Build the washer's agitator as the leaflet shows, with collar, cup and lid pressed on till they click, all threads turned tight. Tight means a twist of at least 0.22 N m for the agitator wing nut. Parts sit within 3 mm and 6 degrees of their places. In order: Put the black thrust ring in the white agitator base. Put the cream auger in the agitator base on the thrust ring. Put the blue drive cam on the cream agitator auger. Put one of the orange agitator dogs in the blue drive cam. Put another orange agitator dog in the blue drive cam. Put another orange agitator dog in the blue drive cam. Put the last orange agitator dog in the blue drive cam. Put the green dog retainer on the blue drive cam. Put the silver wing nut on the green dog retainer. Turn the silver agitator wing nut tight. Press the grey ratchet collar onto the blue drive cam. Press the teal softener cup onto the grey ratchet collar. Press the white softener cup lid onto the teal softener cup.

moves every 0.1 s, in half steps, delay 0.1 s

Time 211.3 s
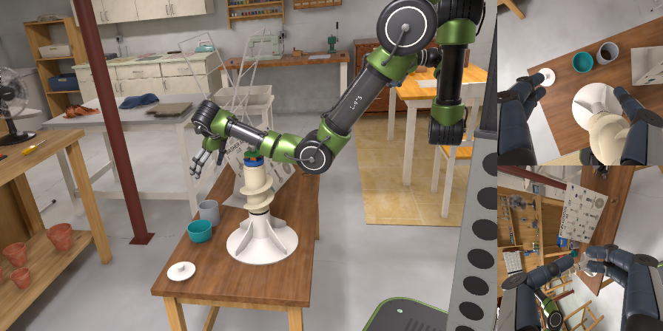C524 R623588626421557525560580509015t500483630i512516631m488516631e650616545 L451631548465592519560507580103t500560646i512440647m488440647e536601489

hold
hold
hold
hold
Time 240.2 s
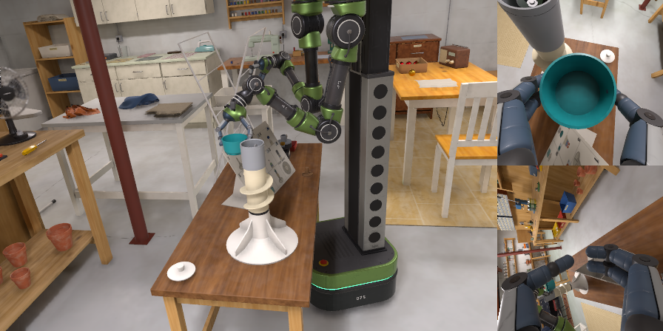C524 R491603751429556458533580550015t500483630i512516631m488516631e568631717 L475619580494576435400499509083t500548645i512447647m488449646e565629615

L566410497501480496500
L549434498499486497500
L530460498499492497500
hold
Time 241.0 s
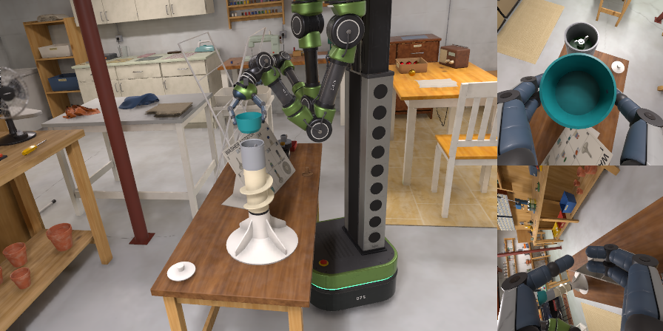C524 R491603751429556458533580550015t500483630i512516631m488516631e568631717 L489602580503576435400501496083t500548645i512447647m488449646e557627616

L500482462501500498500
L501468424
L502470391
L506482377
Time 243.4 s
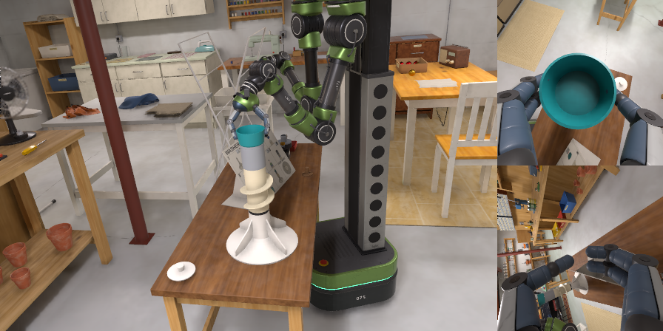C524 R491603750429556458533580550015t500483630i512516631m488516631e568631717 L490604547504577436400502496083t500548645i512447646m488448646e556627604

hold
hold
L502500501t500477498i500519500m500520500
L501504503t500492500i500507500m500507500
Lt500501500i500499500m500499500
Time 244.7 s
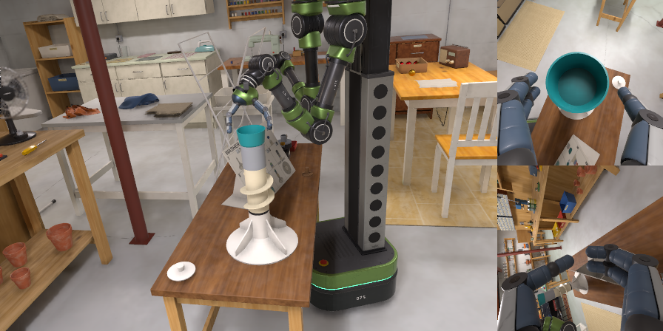C524 R491602750429556458533580550015t500483630i512516631m488516631e568631717 L490598552504576436400502496120t500568645i512430646m488431647e553626604

hold
Lm500501500
hold
hold
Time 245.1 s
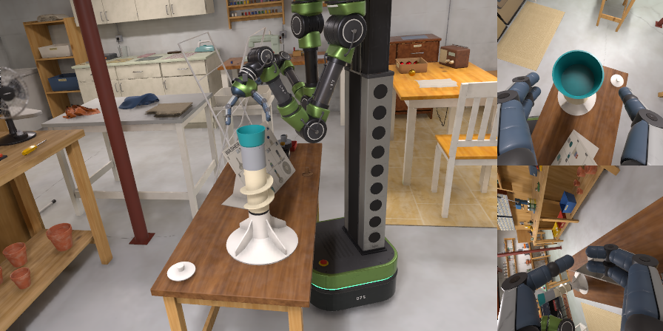C524 R491603751429556458533580550015t500483630i512516631m488516631e568631717 L489593556504576436400502496118t500568645i512433646m488433647e548624605

hold
L498472474499508496500t500491500i500509500m500508500
L495448447497518490500t500487500i500512500m500512500
L487438420496528488500t500487500i500512500m500511500
L481448402494532485500t500488500i500512500m500511500
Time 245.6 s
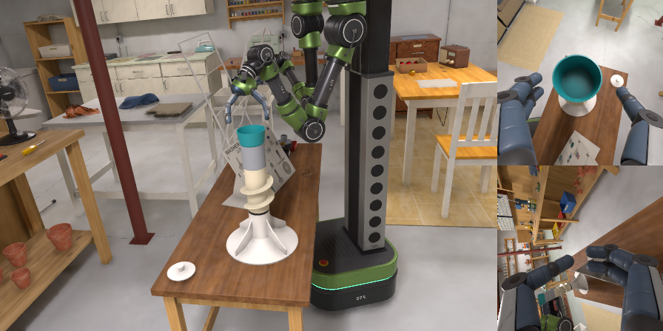C524 R491603751429556458533580550015t500483630i512516631m488516631e568631717 L489590553504576435400504499105t500561645i512440647m488439647e545622602

L473470393494534487500t500487500i500512500m500512500
L469488394492532491500t500487500i500512500m500512500
L476498422496524494500t500488500i500512500m500512500
Lt500488500i500512500m500512500
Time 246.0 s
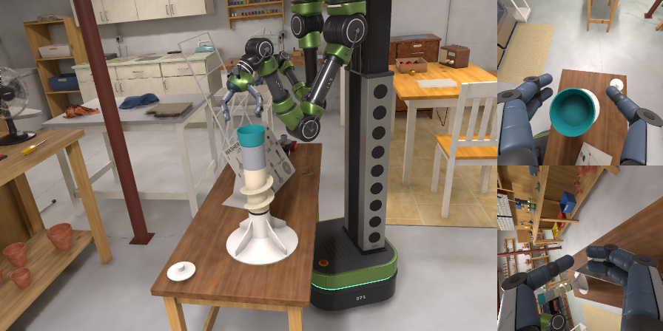C524 R491602750429556458533580550015t500483630i512516631m488516631e568631717 L485584537498574433402512516076t500546645i512453646m488453647e539617591

L495500484t500489500i500512500m500512500
Lt500495500i500505500m500510500
Lt500496500i500505500m500505500
Lt500497500i500502500
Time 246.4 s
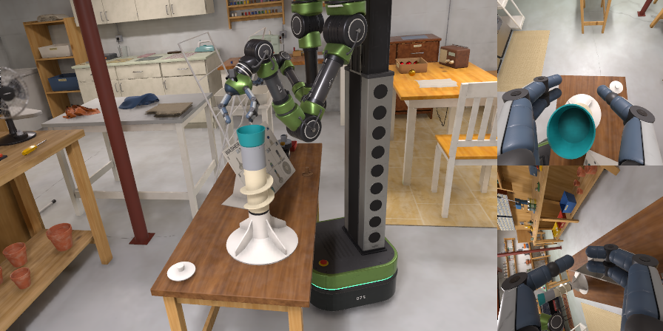C524 R491602750429556458533580550015t500483630i512516631m488516631e568631717 L483585532495574432403513522051t500534645i512466647m488466647e540616588

Lt500498500i500503500m500502500
Lt500492498i500506499m500507498 B499503498
Lt500483495i500513497m500515496 B497507495
Lt500501500i500501500m500500501 B494512491
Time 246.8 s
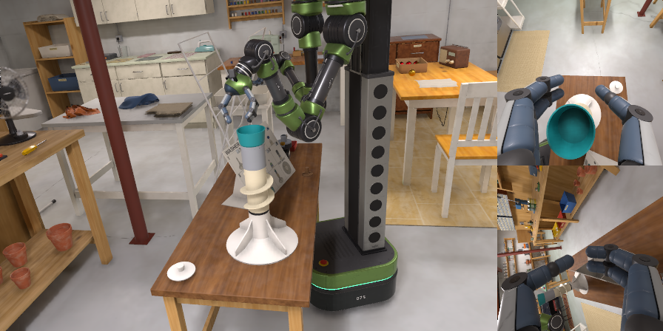C524 R491603750429556458534580550015t500483630i512516631m488516631e568631717 L483585532494573432403513522044t500531645i512469646m488470647e540616588

Lm500496501 B491517487
B488523483
B486528479
B484533475
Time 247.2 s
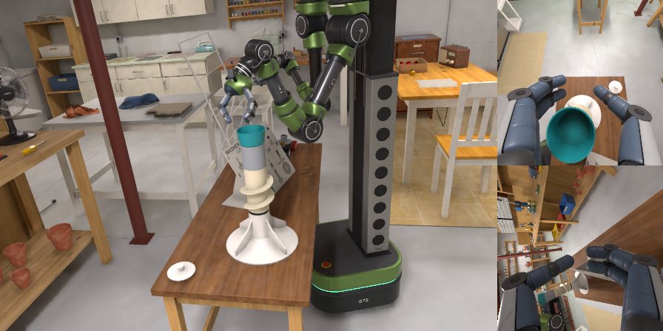C524 R498603748427556460535580549015t500483630i512516631m488516631e574631712 L482584530492573432404513525042t500530645i512471646m488471646e541616584

L503500497 B482537472
B480542469
B479546466
B477550463
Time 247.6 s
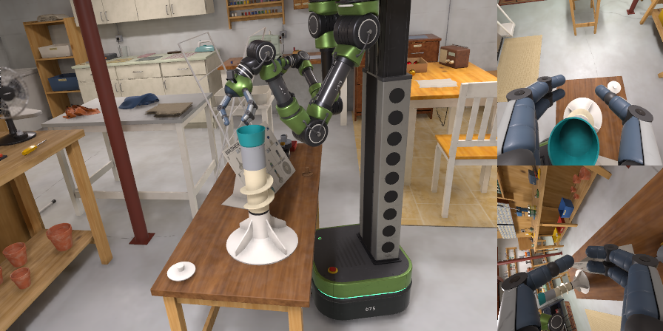C524 R514603742424556466539580546015t500483630i512516631m488516631e587631699 L481585525487573433406513533044t500531645i512470646m488470646e544616574

B475553460
B473557457
B472560455
B471563454
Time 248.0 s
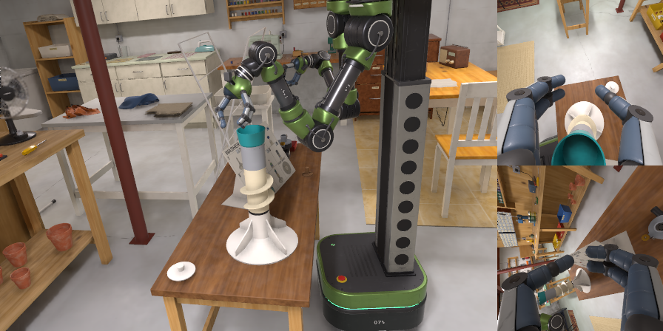C524 R536603730421556475544580541015t500483630i512516631m488516631e604631679 L478584519479573435411513543044t500531645i512470646m488470646e546616560

B471565452
B470567450
B469569449
B468570448
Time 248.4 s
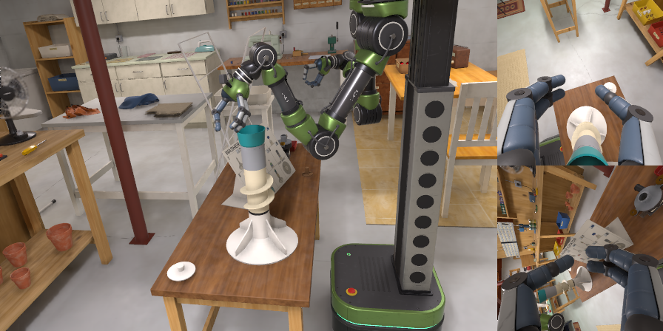C524 R561603713418556487549580534015t500483630i512516631m488516631e620631653 L474584512470573439418513555044t500531645i512470646m488470646e547616543

B468570448
B468570448
B468570448
B468570448
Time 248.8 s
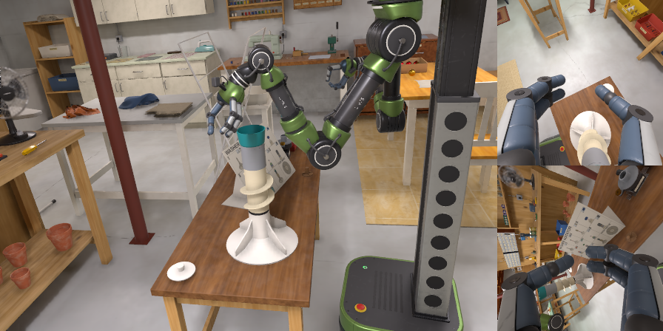C524 R585602690417556499554580527015t500483630i512516631m488516631e634631622 L469584504462573444427513567044t500531645i512470646m488470646e545616525

B469569448
B470568450
B470566451
B471564453
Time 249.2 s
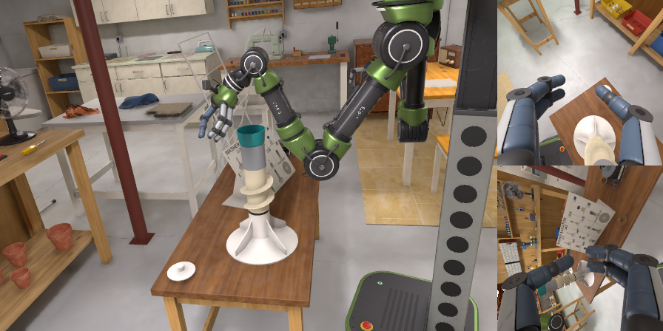C524 R604602664418556512557580518015t500483630i512516631m488516631e643631590 L462585498454573451438513577044t500531645i512470646m488470646e541616507

B472561454
B473558457
B474555459
B476551462
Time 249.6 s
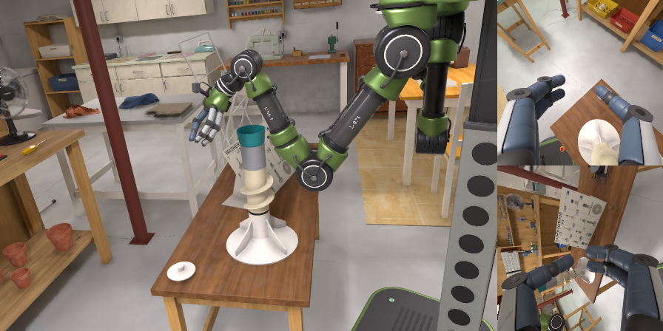C524 R618602639420556522559580510015t500483630i512516631m488516631e647631560 L455585493447574457449513585044t500531645i512470646m488470646e535616492

B478547464
B479543467
B481540470
B483535474
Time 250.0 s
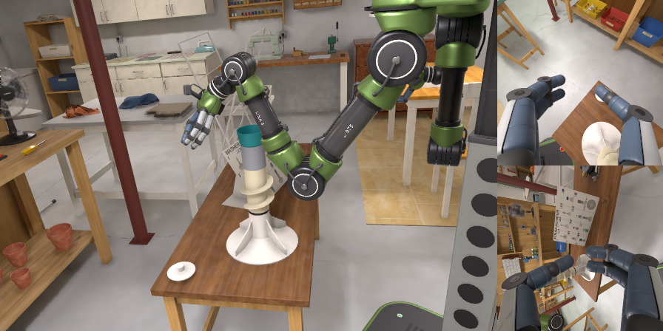C524 R627602618423556531560580504015t500483630i512516631m488516631e648631537 L449585491443574463458513590044t500531645i512470646m488470646e528616480

B486530478
B488524482
B491520485
B493514489
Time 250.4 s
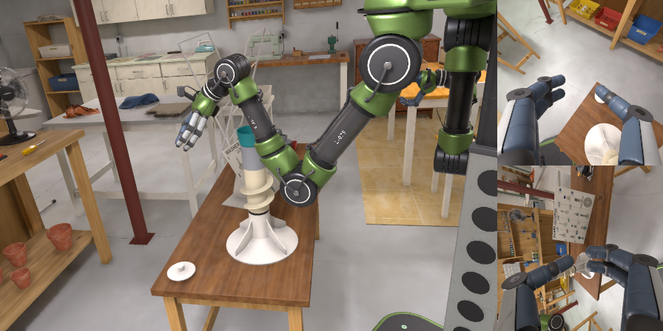C524 R631602604425556536560580500015t500483630i512516631m488516631e646631522 L445585489441574467464513593044t500531645i512470646m488470646e524616473

B495509493
hold
hold
hold
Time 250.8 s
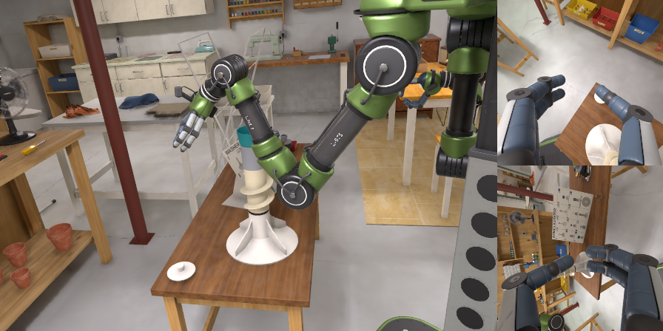C524 R633602599426556538560580499015t500483630i512516631m488516631e646631516 L444585488440574468466513593044t500531645i512470646m488470646e522616471

hold
hold
hold
L487542489499506504500
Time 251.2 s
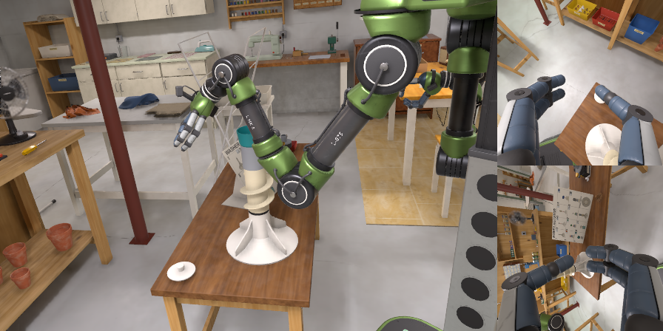C524 R633603600426556537560580499015t500483630i512516631m488516631e646631517 L444585489440573468466513593044t500531645i512470646m488470646e522616471

L475586485496512505500
L468626493495520509500
L470640509495526509500
L475646523494530511500
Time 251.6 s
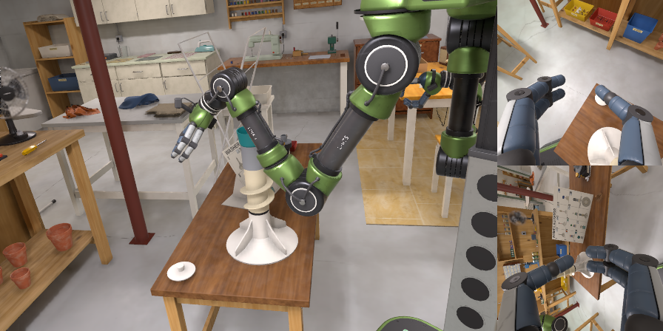C524 R633603600426556537560580499015t500483630i512516631m488516631e646631517 L441595488437572470471514595044t500531645i512470646m488470646e529621466

L479648531495530509500
L479650535492530510500
L479650535493530508500
L479650535493532508500
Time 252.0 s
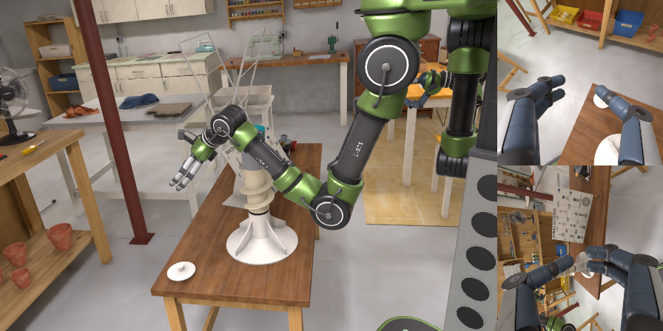C524 R633602600426556537560580499015t500483630i512516631m488516631e646631517 L437617492430568478485516598044t500531645i512470646m488470646e543627460

L478650535495532509500
L478650535495532509500
L479650535495530509500
L479648535494530511500
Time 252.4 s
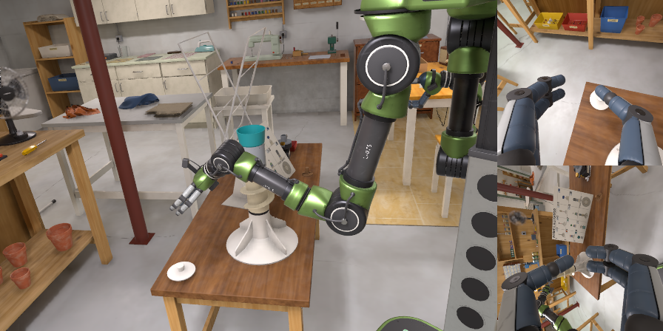C524 R633602600426556537560580499015t500483630i512516631m488516631e646631517 L433641498424564487500520598044t500531645i512470646m488470646e550629456

L479648535494530511500
L479648535493530508500
L479646535493530508500
L479642535493530508500
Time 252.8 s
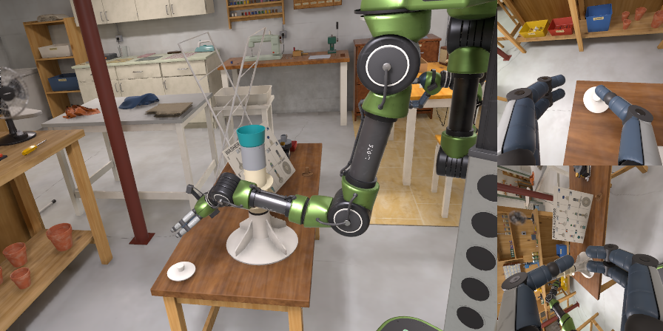C524 R633602600426556537560580499015t500483630i512516631m488516631e646631517 L429664504420560497515524596044t500531645i512470646m488470646e551629456

L480630533496528507500
L485606526496522505500
L489576520497516503500
L494546511497510503500
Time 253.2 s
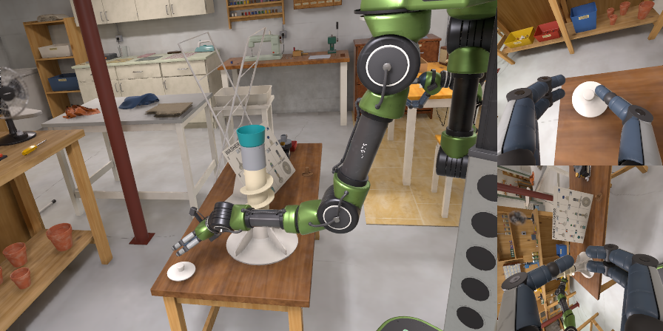C524 R633602600426556537560580499015t500483630i512516631m488516631e646631517 L425685509418557507528528592044t500531645i512470646m488470646e544628458

hold
hold
hold
hold
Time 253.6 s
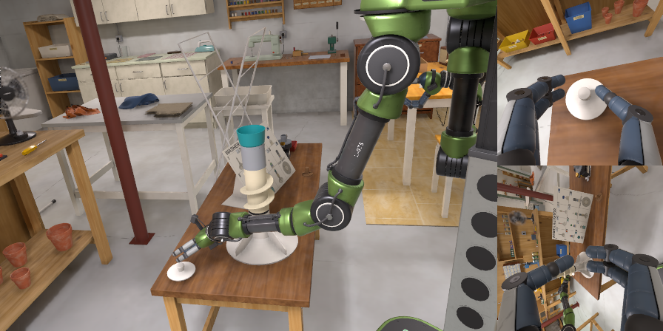C524 R633602600426556537560580499015t500483630i512516631m488516631e646631517 L425691511418556510531530590044t500531645i512470646m488470646e541627459

hold
L491522501
L482544502
L478558501
L480556502
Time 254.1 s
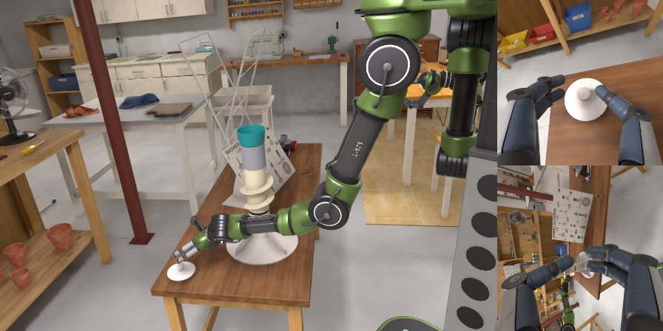C524 R633602600426556537560580499015t500483630i512516631m488516631e646631517 L424694511418556510531530590044t500531645i512470646m488470646e539626460

L487546500
L494532498
L501518498
hold
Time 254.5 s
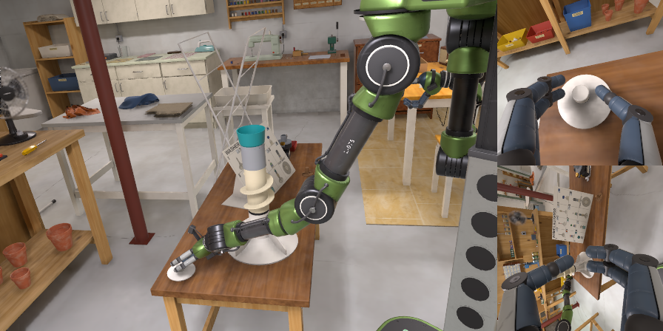C524 R633602600426556537560580499015t500483630i512516631m488516631e646631517 L421702511418556510531530590044t500531645i512470646m488470646e531622463

L503502499
hold
hold
Lt500491500m500509500
Lt500486500m500513502
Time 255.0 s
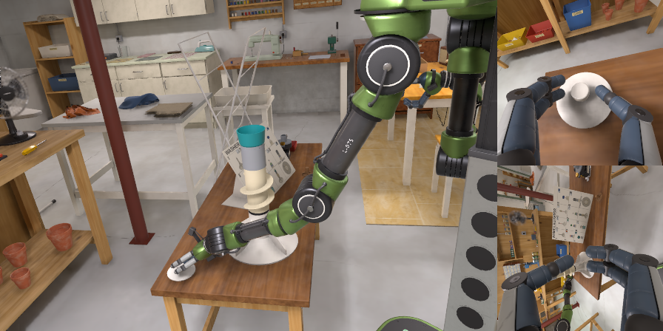C524 R633602600426556537560580499015t500483630i512516631m488516631e646631517 L421703511418556510531530590044t500531645i512470646m488470646e530622463

Lm500513502
Lt500494500m500514500
Lt500499500m500516498
Lt500501500m500518496
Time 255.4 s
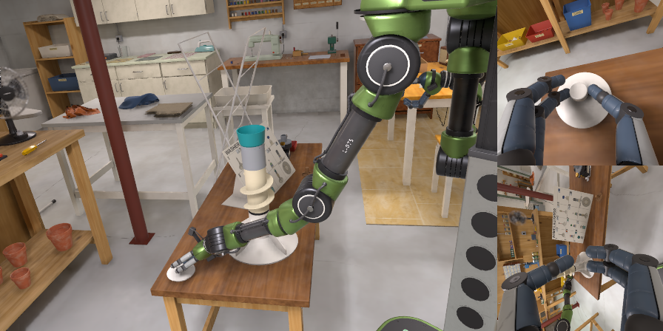C524 R633602600426556537560580499015t500483630i512516631m488516631e646631517 L421703511418556510531530590028t500520646i512470646m488480649e530622463

Lt500499500m500518496
Lt500496499
Lt500492498
Lt500489497
